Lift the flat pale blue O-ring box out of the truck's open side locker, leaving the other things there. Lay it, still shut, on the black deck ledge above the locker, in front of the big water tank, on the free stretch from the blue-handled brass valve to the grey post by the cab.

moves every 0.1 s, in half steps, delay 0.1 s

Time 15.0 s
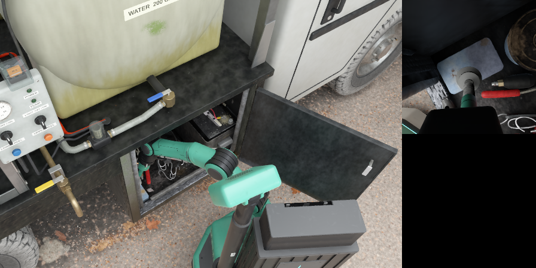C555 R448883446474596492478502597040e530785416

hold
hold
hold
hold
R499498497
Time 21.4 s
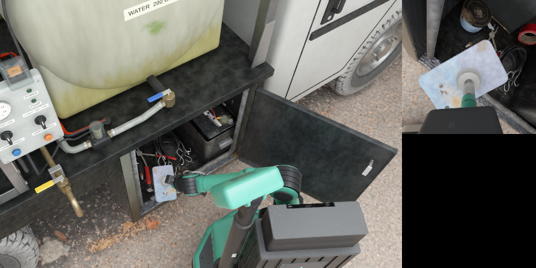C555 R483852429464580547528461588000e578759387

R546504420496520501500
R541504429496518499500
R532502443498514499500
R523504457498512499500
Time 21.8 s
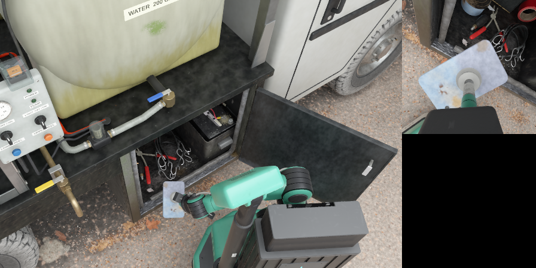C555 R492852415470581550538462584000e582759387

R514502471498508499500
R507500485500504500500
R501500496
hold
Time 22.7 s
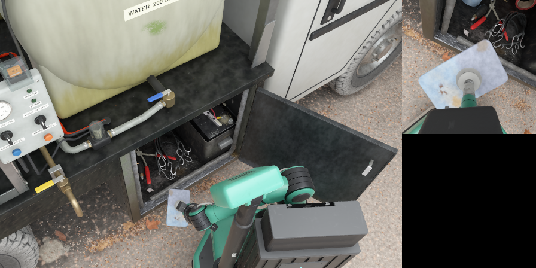C555 R496851408473581552544462582000e583758387

R499464502e500464500
R499454502e502458501
R499448502e504456501
R497446501e504456501
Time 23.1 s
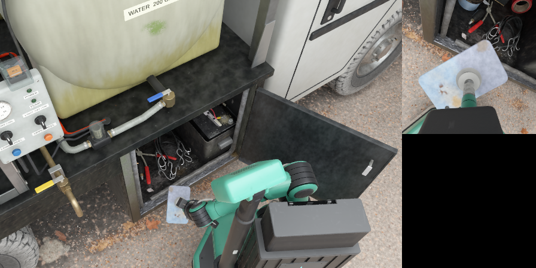C555 R496843408473581552544462582000e583750387

R497454501e502458501
R500460500e500460500
R500460500e500460500
R499460502e500458500
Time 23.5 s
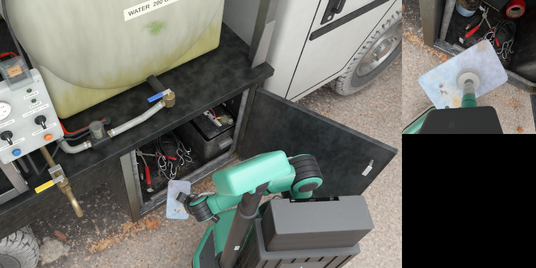C555 R496832408473581552544462582000e584741387

R499462502e498458499
R499458502e500458500
R497456501e500458500
R497456501e500458500
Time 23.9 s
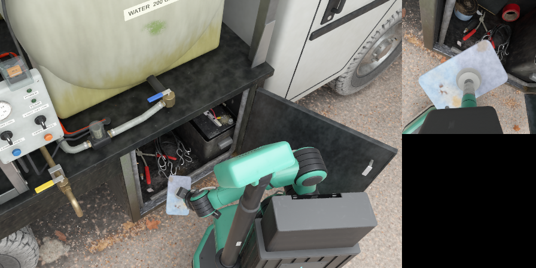C555 R496823408473581552544462582000e584731387

R499458502e500458500
R499458502e500458500
R497458501e500458500
R497460501e500460500
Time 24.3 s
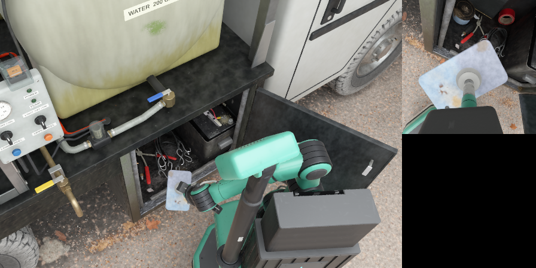C555 R496813408473581552544462582000e584722387

R500462500e500460500
R499462502e500460500
R499460502e500460500
R499460502e500460500
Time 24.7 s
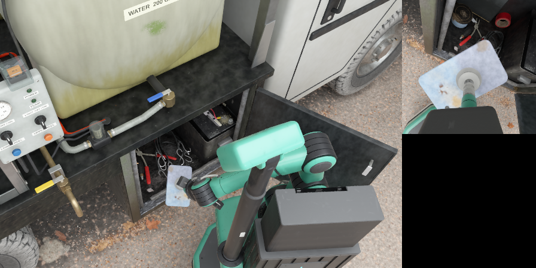C555 R496805408473581552544462582000e584713387

R497458501e500460500
R497464501e498460499
R499472502e494460500
R499482502e494472498
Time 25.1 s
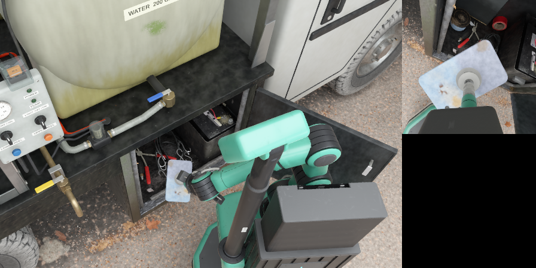C555 R496796408473581552544462582000e583704387

hold
hold
hold
hold
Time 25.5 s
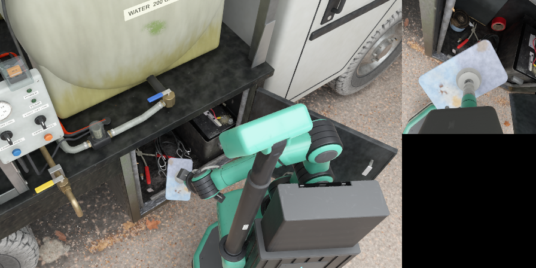C555 R496794408473581552544462582000e583700387

hold
hold
R497494501
R497488501e500488500
R499478502e498476499
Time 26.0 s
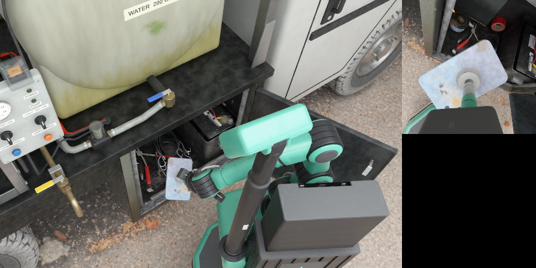C555 R496792408473581552544462582000e583699387

R499470502e498466499
R499462502e500462500
R499452502e504458501
R497446501e506458502
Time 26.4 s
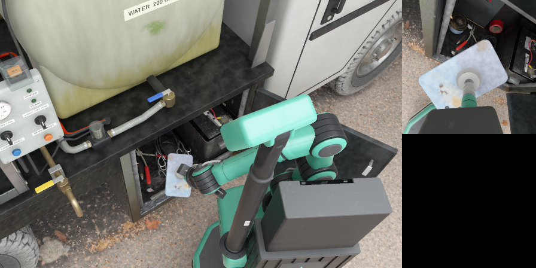C555 R496785408473581552544462582000e583693387

R497454501e502460501
R499460502e500460500
R499458502e500460500
R497460501e500460500
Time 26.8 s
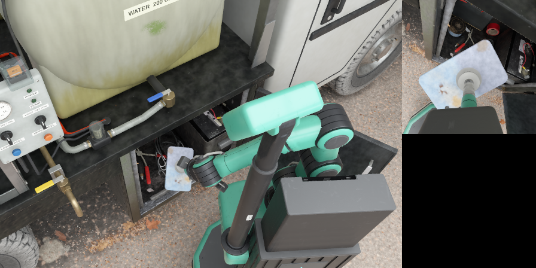C555 R496775408473581552544462582000e584684387

R497460501e500460500
R499462502e500460500
R499458502e500460500
R497460503e498460499
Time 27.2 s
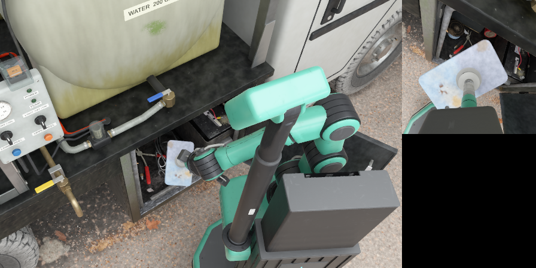C555 R496766408473581552544462582000e584675387

R497460503e500460500
R497462501e500460500
R497460501e500460500
R499460502e500460500
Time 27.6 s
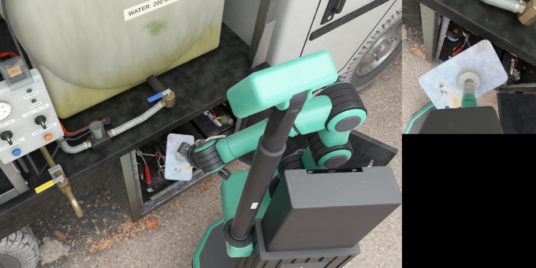C555 R496757408473581552544462582000e584666387

R499460502e500460500
R497460501e500460500
R497460501e500460500
R497460503e500460500
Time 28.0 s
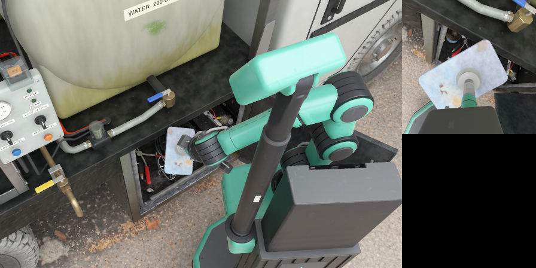C555 R496748407473581552544462582000e584657387

R499460504e500460500
R499462502e500460500
R497464501e498460499
R497468501e496460499
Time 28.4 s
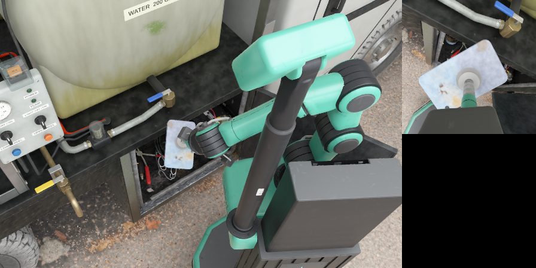C555 R496739408473581552544462582000e584648387

R497476503e496468499
R499488504e496482499
Re500496500
R497498501
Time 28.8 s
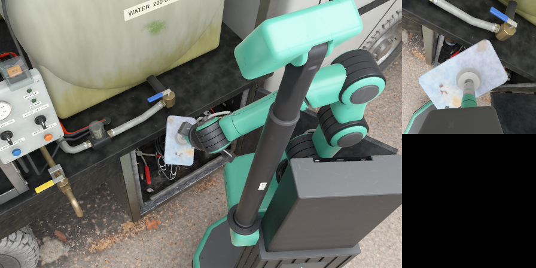C555 R496735408473581552544462582000e583641387

hold
hold
hold
R503500516502504501500
R513502532502510501500
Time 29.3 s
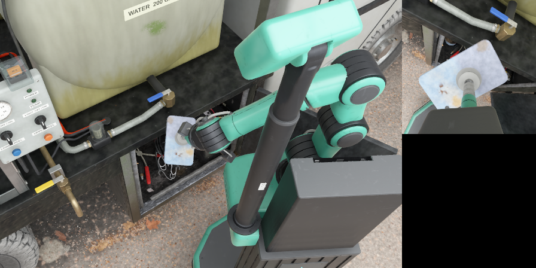C555 R496735408473581552544462582000e583642387

R523504550502516501500e506494500
R533504564503520499500
R541504577501526496500
R546504587502530494500
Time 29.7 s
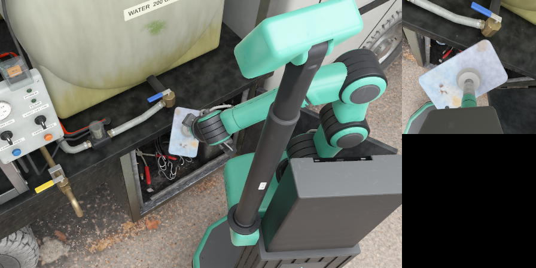C555 R501736417479581555552461576000e584641387

R547502592501532496500
R546502594501532498500
R545502593500532500500
R542502594503532505500
